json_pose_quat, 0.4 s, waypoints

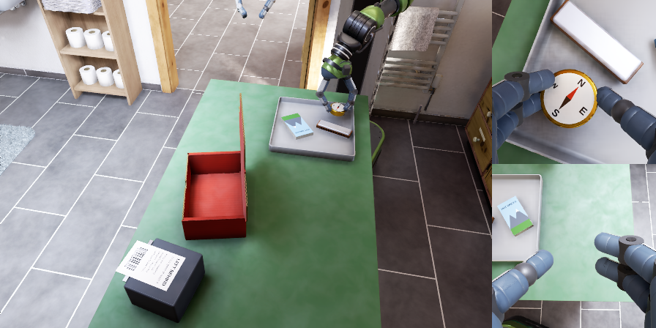R 666 -149 285, 57 22 -79, 42 -90 5, 34, tips 0 -26 145, 12 25 147, -12 25 147. L 656 149 54, 34 31 -89, 60 -80 -5, 37, tips 0 26 144, 12 -24 145, -12 -32 147. Base. Camera 1612 402 737, -61 -37 -70, -52 85 0
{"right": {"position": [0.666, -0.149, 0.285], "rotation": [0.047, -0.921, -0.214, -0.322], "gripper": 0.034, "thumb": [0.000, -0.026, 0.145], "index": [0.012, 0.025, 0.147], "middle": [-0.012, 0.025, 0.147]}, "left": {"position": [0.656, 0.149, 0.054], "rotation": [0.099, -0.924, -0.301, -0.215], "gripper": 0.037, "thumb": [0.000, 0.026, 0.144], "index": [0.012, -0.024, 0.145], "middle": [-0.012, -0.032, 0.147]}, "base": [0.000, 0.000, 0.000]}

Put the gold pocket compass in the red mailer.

{"right": {"position": [0.665, -0.149, 0.286], "gripper": 0.035, "thumb": [0.000, -0.027, 0.145]}, "left": {"position": [0.603, 0.174, 0.153], "rotation": [0.113, -0.910, -0.333, -0.219], "gripper": 0.022, "thumb": [0.000, 0.012, 0.140], "index": [0.012, -0.016, 0.143], "middle": [-0.012, -0.015, 0.143]}}
